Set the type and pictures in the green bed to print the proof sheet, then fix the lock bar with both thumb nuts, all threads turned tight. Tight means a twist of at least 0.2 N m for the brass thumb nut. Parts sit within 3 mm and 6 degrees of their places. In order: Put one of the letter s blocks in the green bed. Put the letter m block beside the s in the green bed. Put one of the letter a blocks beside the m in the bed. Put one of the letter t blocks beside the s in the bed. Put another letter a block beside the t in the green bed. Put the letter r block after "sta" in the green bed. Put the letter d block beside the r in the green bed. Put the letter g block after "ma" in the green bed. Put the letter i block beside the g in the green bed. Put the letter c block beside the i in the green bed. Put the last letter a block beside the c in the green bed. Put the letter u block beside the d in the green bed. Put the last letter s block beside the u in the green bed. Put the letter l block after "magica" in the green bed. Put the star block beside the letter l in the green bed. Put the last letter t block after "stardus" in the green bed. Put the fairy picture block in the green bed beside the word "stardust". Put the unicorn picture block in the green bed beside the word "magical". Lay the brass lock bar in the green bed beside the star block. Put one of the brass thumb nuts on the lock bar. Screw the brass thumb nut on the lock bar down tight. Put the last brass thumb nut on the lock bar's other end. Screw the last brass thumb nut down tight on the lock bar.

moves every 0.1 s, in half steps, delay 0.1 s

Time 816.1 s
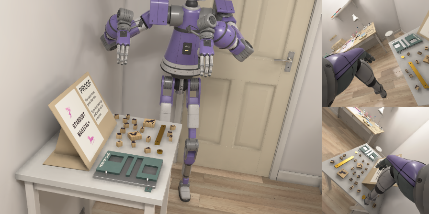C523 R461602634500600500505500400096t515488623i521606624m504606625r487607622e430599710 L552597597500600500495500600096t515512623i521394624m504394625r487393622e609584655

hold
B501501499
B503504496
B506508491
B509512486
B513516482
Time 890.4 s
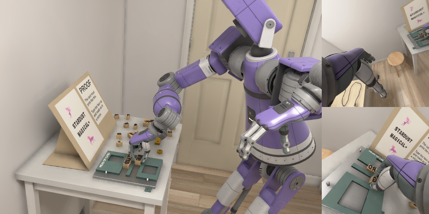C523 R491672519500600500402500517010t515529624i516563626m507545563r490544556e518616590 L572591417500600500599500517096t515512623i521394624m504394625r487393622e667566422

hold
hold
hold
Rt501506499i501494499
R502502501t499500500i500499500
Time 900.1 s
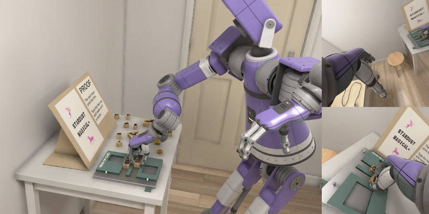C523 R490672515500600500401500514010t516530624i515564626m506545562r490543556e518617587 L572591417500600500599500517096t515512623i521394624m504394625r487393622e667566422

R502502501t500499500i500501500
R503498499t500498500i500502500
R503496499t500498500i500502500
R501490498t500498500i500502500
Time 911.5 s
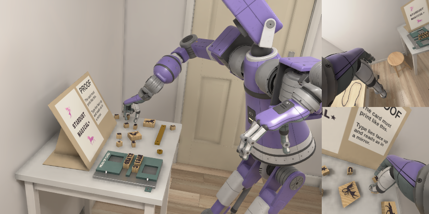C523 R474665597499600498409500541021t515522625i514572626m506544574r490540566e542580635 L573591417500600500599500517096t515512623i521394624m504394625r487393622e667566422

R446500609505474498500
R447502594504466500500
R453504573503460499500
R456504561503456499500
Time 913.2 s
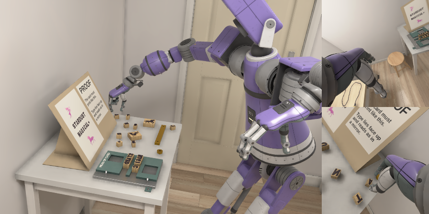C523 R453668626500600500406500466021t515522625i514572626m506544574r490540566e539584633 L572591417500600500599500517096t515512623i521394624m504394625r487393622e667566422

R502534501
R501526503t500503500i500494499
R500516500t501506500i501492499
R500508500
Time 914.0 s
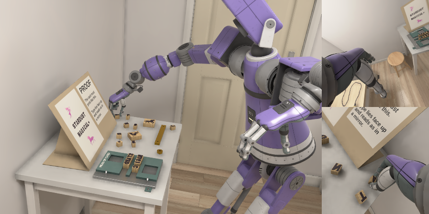C523 R453676626500600500406500466011t515528625i515564626m506544574r490540566e538589631 L572591417500600500599500517096t515512623i521394624m504394625r487393622e667566422

R500500500t500509497i501491497m500500497r500500497
R500492500t501511497i502490497
R500480500m500500497r500500497
R500466500i501490497m500500497r500500497
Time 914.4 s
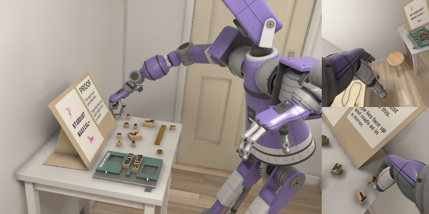C523 R453675626500600500406500466010t515529624i516563625m507544571r490540563e538589631 L572591417500600500599500517096t515512623i521394624m504394625r487393622e667566422

R504456500500498500500m500500497
R519460503500484500500m500500497r500500497
R541472503500464500500
R565478490498436499500m500500497r500501497
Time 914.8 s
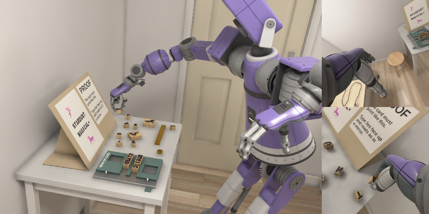C523 R456667627500600500409500459010t515529624i515563625m507544568r490540560e540583634 L572591417500600500599500517096t515512623i521394624m504394625r487393622e667566422

R581476471498414499500
R581478444498404499500
R573486420498402499500m500500497r500501499
R564492398498404499500
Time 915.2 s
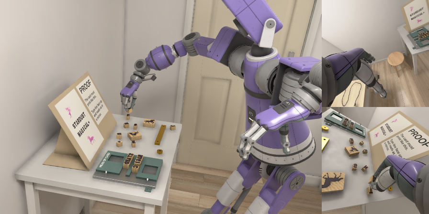C523 R472663619500600500447500415010t515529624i515563625m507544565r490541557e544577636 L573591417500600500599500517096t515512623i521394624m504394625r487393622e667566422

R555496380498406499500e479518488
R545498373501414498500m500501499r500501499
R533496371501422498500
R527500368501428498500
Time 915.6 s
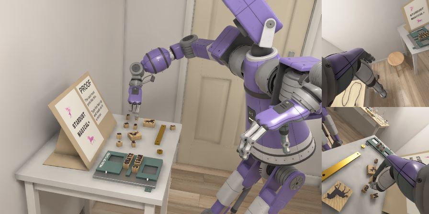C523 R482662595500600501509501400010t515529624i515563625m507545563r490542556e541580634 L572591417500600500599500517096t515512623i521394624m504394625r487393622e667566421

R523498364498432499500
R517500368498438499500
R515500367500440500500e433548429
R510502367500442500500
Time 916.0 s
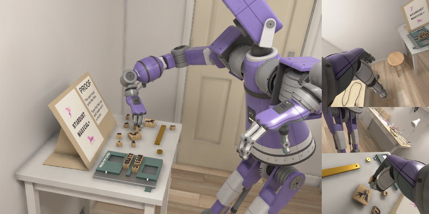C523 R487662567500600500554500416010t515529624i515563625m507545562r490543556e531591625 L572591417500600500599500517096t515512623i521394624m504394625r487393622e667566421

R509502366500444500500
R508506368501448498500
R505506369500450500500
R504508366500452500500e446520366
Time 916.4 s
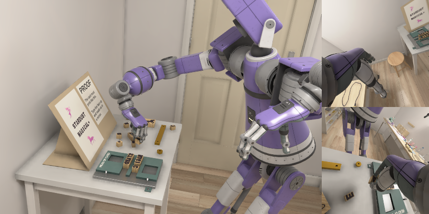C523 R489663539500600500582500443010t515529624i515563625m507545562r490543556e516600605 L572591417500600500599500517096t515512623i521394624m504394625r487393622e667566421

R503508368500454500500
R502510376500456500500
R501510386499460502500
R501508413499470502500
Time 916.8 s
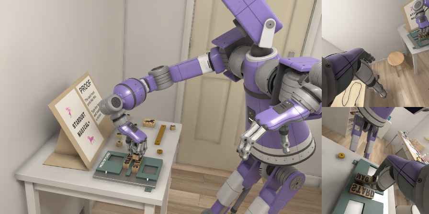C523 R489664513501600500596499473010t515529624i515563625m507545562r490543556e507604576 L572591417500600500599500517096t515512623i521394624m504394625r487393622e667566421

R500504442499482502500
R498502472499492502500
R500500491
hold
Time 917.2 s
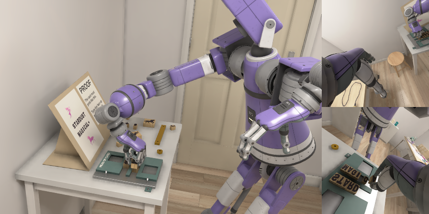C523 R489665502500600500599500485010t515529624i515563625m507545562r490543556e507603558 L572591417500600500599500517096t515512623i521394624m504394625r487393622e667566421

R500500500500500500500
hold
hold
R500514500
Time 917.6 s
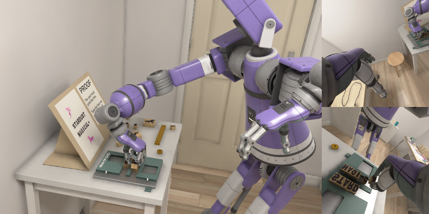C523 R489665502500600500599500485010t515529624i515563625m507545562r490543556e507603558 L572591417500600500599500517096t515512623i521394624m504394625r487393622e667566422

R500526500
R500530500
R500526500
R500520500
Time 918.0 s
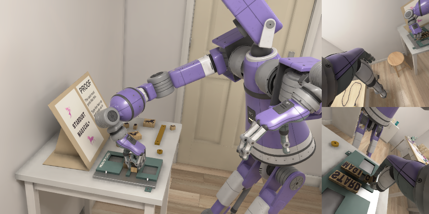C523 R489670502500600500599500485010t515529624i515563625m507545562r490543556e508605557 L572591417500600500599500517096t515512623i521394624m504394625r487393622e667566422

R501514503
R501508512
R502504519
R503502521
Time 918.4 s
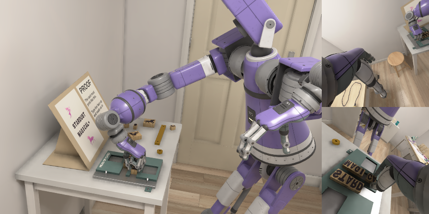C523 R489673504500600500599500485010t515529624i515563625m507545562r490543556e508606556 L572591417500600500599500517096t515512623i521394624m504394625r487393622e667566422

R504500520
R503500513
hold
hold
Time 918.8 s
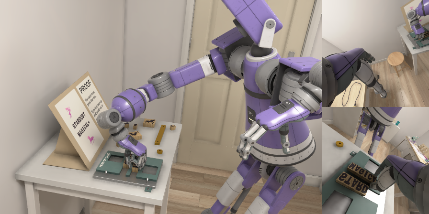C523 R489673507500600500599500485010t515529624i515563625m507545562r490543556e508607561 L572591417500600500599500517096t515512623i521394624m504394625r487393622e667566422

Rt501508498i501493498
R499502502t500503499i500498499
Rt500499500i500501500
R500498500t500498500i500501500
R500494500t500498500i500501500
R498490499t500498500i500502500e494490504
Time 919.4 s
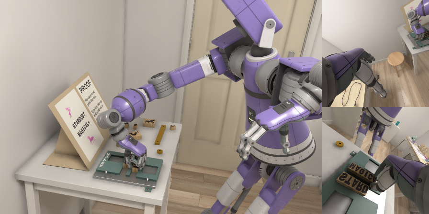C523 R489673507500600500599500485013t515527624i515565625m507545562r490543556e508607561 L572591417500600500599500517096t515512623i521394624m504394625r487393622e667566422

R500484500
R499476502500504500500t500497500i500503500m500499503r500499502
R495480515497516501500t501496500i500504500m500499506r500499505
R489486530496534500500r500499505
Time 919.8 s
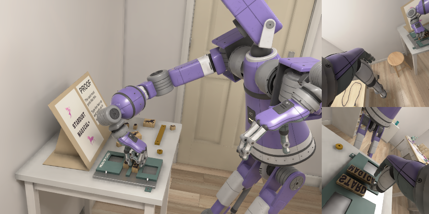C523 R489669507500600500599500483016t514525624i515568625m507544564r490542557e507605563 L572591417500600500599500517096t515512623i521394624m504394625r487393622e667566422

R483490552493558501500m500500506r500499506
R476490566491578504500m499500506r500499505
R472490578489588508500r500499504e540496649
R475492577489588508500e550486641
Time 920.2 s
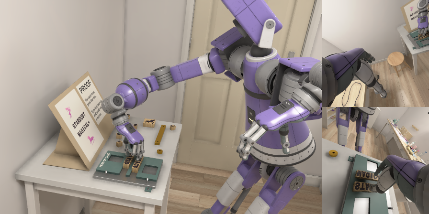C523 R485667518496600496581501441020t515522624i515571625m506544572r490541564e510606583 L572591417500600500599500517096t515512623i521394624m504394625r487393622e667566422

R475496577491588509500m500500502r500500501e557480629
R474498574493588510500r500500501
R474500574495588511500
R473500576496590513500
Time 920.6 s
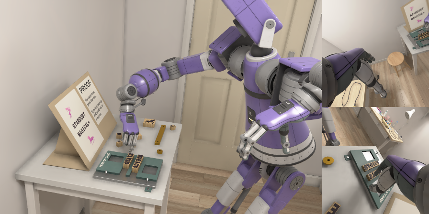C523 R479666534486599497530501405020t515522624i515571625m506544574r490540566e521602609 L572591417500600500599500517096t515512623i521394624m504394625r487393622e667566422

R475502573498588513500
R476500566501584512500e545480549
R474502565503586513500e546504534
R472504569505588512500e541518520
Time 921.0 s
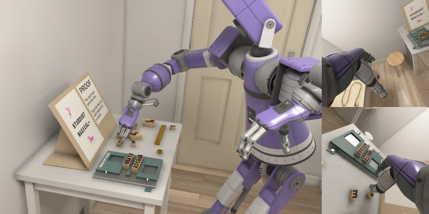C523 R474666549478597508468501405020t515522624i515571625m506544574r490540566e532596624 L572591417500600500599500517096t515512623i521394624m504394625r487393622e667566422

R469504572507590513500
R469508572508590511500
R468510569509588509500
R471512564513580506500
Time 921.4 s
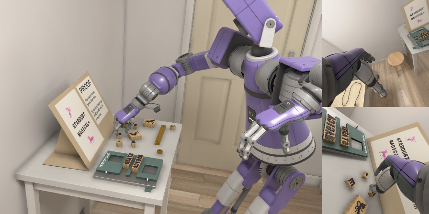C523 R468667565482595525419500442020t515522624i515571625m506544574r490540566e538600626 L572591417500600500599500517096t515512623i521394624m504394625r487393622e667566422

R478512549512562504500
R486508533508542502500
R493506519504524500500
hold
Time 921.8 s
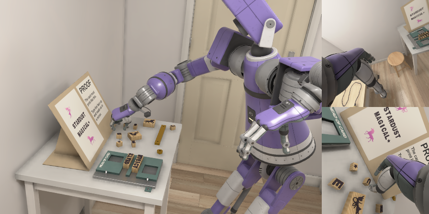C523 R464668574492593536402500478020t515522624i515571625m506544574r490540566e537608622 L572591417500600500599500517096t515512623i521394624m504394625r487393622e667566422

hold
hold
R501518503
R501534503
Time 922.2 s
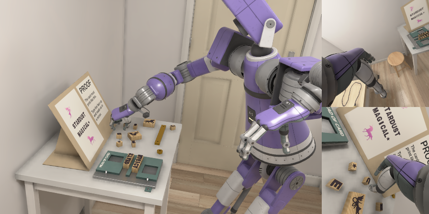C523 R464669575493593536402500480020t515522624i515571625m506544574r490540566e537609621 L572591417500600500599500517096t515512623i521394624m504394625r487393622e667566422

R502536501
R500526500t500502500
R500518500t500504500i500497500
R500510500
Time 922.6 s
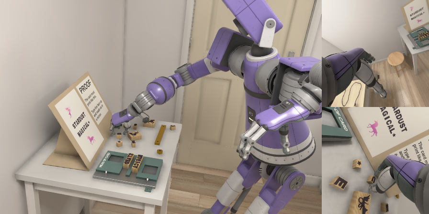C523 R464675575493593536402500480019t515523624i515571625m506544574r490540566e538611619 L572591417500600500599500517096t515512623i521394624m504394625r487393622e667566422

Rt500504500i500497500
Rt500503500i500497500
Rt500503500i500497500
Rt500503500i500497500
Rt500503500i500497500
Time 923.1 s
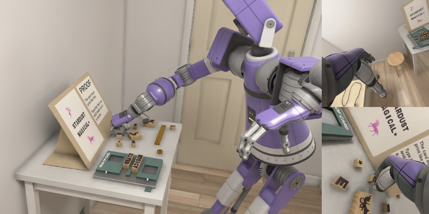C523 R464676575493593536402500480012t516528624i515567625m506544574r490540566e538612619 L572591417500600500599500517096t515512623i521394624m504394625r487393622e667566422

Rt500503500i500497500
Rt500501500i500498500
Rt500506498i501494498m500500498r500500498
Rt500510497i501490497m500500497r500500497
Rm500500497
Rt501510497m500500497r500500497
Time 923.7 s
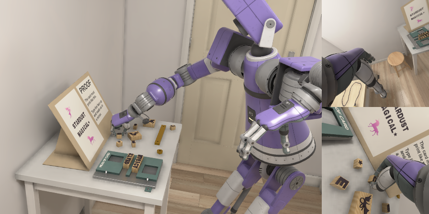C523 R464676575493593536402500480009t515530624i516565625m506544572r490540564e538612619 L572591417500600500599500517096t515512623i521394624m504394625r487393622e667566422

Ri501491498m500500497r500500497
R500496500m500500497
R500488500m500500497r500500497
R500474500
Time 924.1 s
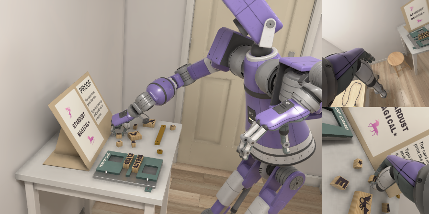C523 R464675575493593536402500480009t516531624i515565625m506544569r490540561e538612619 L572591417500600500599500517096t515512623i521394624m504394625r487393622e667566422

R500462500i502489497m500500497r500501497e492478512
R502460492500490500500
R507472477500472500500m500500497r500501498
R512476454500448500500
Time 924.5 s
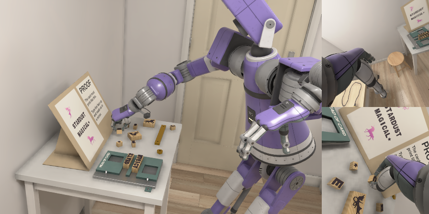C523 R464668573491593536403500475009t516531624i516565625m506544565r490541557e537608621 L572591417500600500599500517096t515512623i521394624m504394625r487393622e667566422

R519478436500424500500
R523478422500406500500i501490497m500501498r500501499
R524482416500398500500
R521488417498400499500
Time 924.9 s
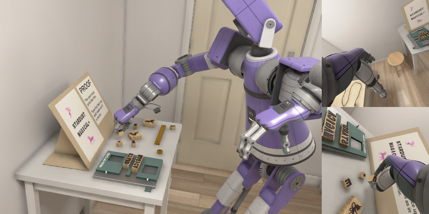C523 R468664559473592526432501427009t516531624i516565625m506544563r490542556e537602625 L573591417500600500599500517096t515512623i521394624m504394625r487393622e667566421

R517492426498408499500e469470491
R516494432498414499500
R515494434498416499500
R515496429498416499500
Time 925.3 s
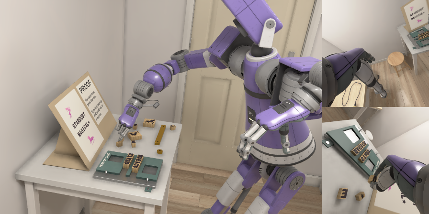C523 R471662544463593505490501400009t516531624i516565625m506545562r490543556e532596624 L572591417500600500599500517096t515512623i521394624m504394625r487393622e667566422

R515496425498410499500
R516498419499402497500
R515500416498398499500
R513504415498400499500
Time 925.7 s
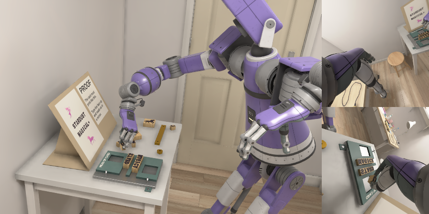C523 R474662527468593481553500415009t516531624i516565625m506545562r490543556e522601612 L572591417500600500599500517096t515512623i521394624m504394625r487393622e667566422

R512510417500402500500
R512514421502408501500
R511514438502426501500
R507512454502448501500
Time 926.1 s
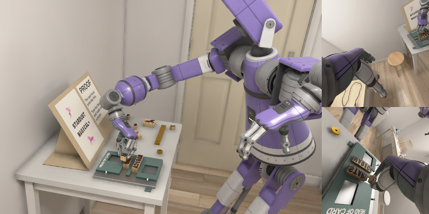C523 R478664510488592464594500467009t516531624i516565625m506545562r490543556e511606586 L572591417500600500599500517096t515512623i521394624m504394625r487393622e667566421

R503510477502472501500
R500506491502490501500
R500502500502498501500
hold
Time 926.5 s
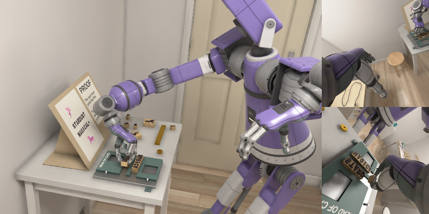C523 R479665505494593463599500485009t516531624i516565625m506545562r490543556e508606572 L572591417500600500599500517096t515512623i521394624m504394625r487393622e667566421

hold
R500510500500500500500
R500522500500498500500
R501530498
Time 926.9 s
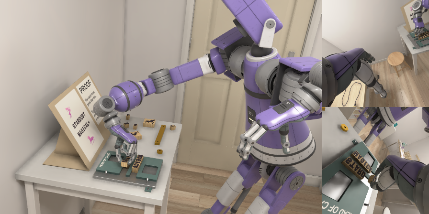C523 R479667505494593463599500485009t516531624i516565625m506545562r490543556e508606572 L572591417500600500599500517096t515512623i521394624m504394625r487393622e667566422

R500528500
R500522500
R500516500
R500510500
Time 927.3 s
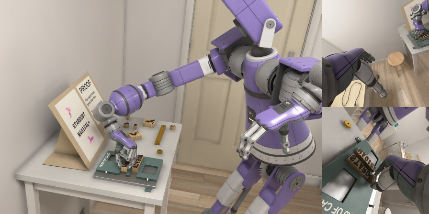C523 R479672505495593463599500486009t516531624i516565625m506545562r490543556e509608569 L572591417500600500599500517096t515512623i521394624m504394625r487393622e667566422

hold
R500502500
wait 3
Rt501506499i501494499
R500500500t500501500i500498500
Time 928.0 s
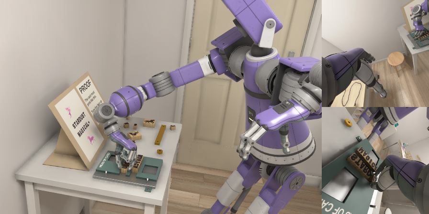C523 R479673505494593463599500486009t516531624i516565625m506545562r490543556e509608569 L572591417500600500599500517096t515512623i521394624m504394625r487393622e667566422

Rt500499500i500501500
Rt500499500i500501500
R500496500t500499500i500502500e496492504
R500492500
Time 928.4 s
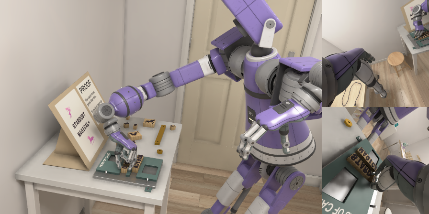C523 R479673505494593463599500486012t515529624i515566625m506545562r490543556e509608569 L572591417500600500599500517096t515512623i521394624m504394625r487393622e667566422

R500482500
R500476500500502500500t500498500i500501500m500500501r500500501
R497478510503516499500t500495500i500503500m500499505r500498505
R494488526505536498500t500495500m500498507r500497506
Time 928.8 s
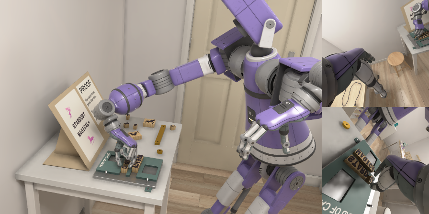C523 R479669505494593464599500484014t515528624i515568625m506545563r490543556e508607570 L572591417500600500599500517096t515512623i521394624m504394625r487393622e667566422

R491494545509562496500t500496500m500499508r500498506
R489492559512584495500i500501500m500500506r500500505
R488490565512596490500m500501505r500500504e533490617
R487490563510596489500m500500502e535480605
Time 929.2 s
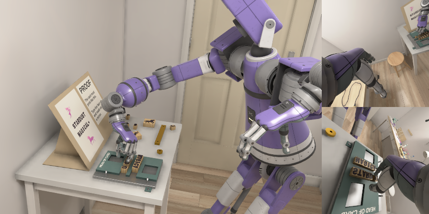C523 R476667516482596477580501440019t515523624i515571625m506543572r490540564e512607587 L572591417500600500599500517096t515512623i521394624m504394625r487393622e667566422

R487494563509598487500m500500502e538478595
R489496562505594485500e540476582
R490496564503594486500
R489496566501594485500
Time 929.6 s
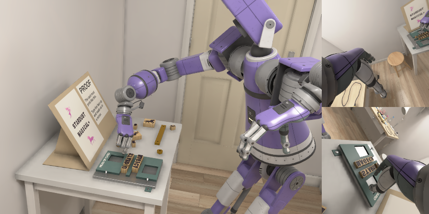C523 R474666530482598496523500403019t515523624i515571625m506543574r490540566e519603607 L572591417500600500599500517096t515512623i521394624m504394625r487393622e667566422

R491500567497596483500
R494498566495598484500
R495498564494596486500
R497498565491594487500
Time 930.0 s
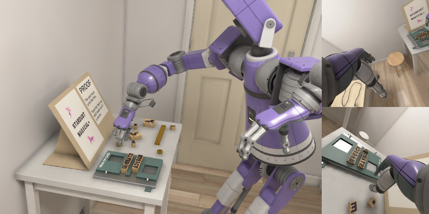C523 R473666544493600503456500410019t515523624i515571625m506543574r490540566e527597620 L572591417500600500599500517096t515512623i521394624m504394625r487393622e667566422

R497500568488596488500
R499500569487596491500
R500500572486598493500
R503500571487598496500
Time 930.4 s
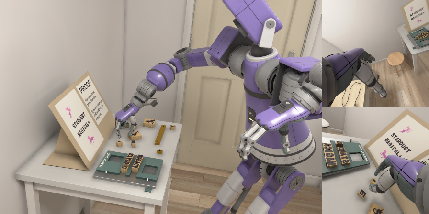C523 R473666558502600496409500458019t515523624i515571625m506543574r490540566e535594627 L572591417500600500599500517096t515512623i521394624m504394625r487393622e667566422

R506502570486598497500
R508502569484598501500e514492512
R509504572485598504500e509492509
R513504569487598505500e505504503
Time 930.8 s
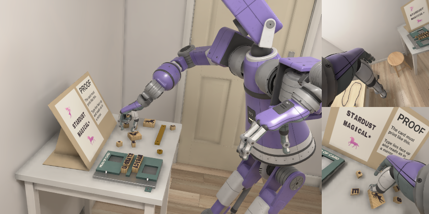C523 R474666572496599485404500526019t515523624i515571625m506543574r490540566e540592631 L572591417500600500599500517096t515512623i521394624m504394625r487393622e667566422

R515504568487596507500
R519506565488596510500
R519508565492596512500
R521510566494598513500
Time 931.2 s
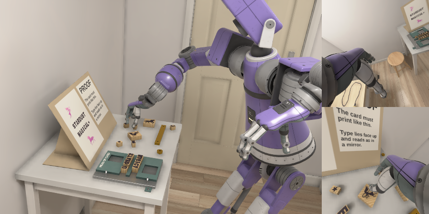C523 R476666586478596484442500582019t515523624i515571625m506543574r490540566e541593631 L572591417500600500599500517096t515512623i521394624m504394625r487393622e667566422

R521512562496592512500
R521512553499584511500
R516510539501564507500
R512508526500544504500e493518487
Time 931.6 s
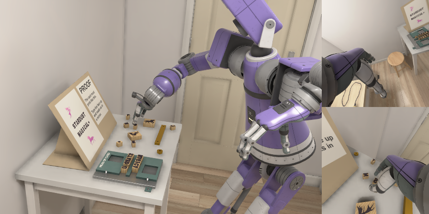C523 R480668598464593500500500600019t515523624i515571625m506543574r490540566e542601628 L572591417500600500599500517096t515512623i521394624m504394625r487393622e667566422

R507506513501524503500
hold
hold
hold
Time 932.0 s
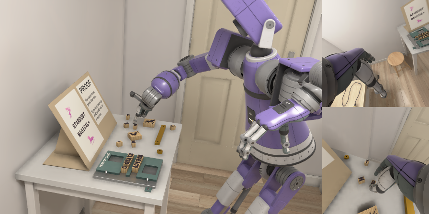C523 R481668601462592506515500599019t515523624i515571625m506543574r490540566e541603627 L572591417500600500599500517096t515512623i521394624m504394625r487393622e667566422

R500518500
R502534501
R502536501
R500526500t500502500i500498500
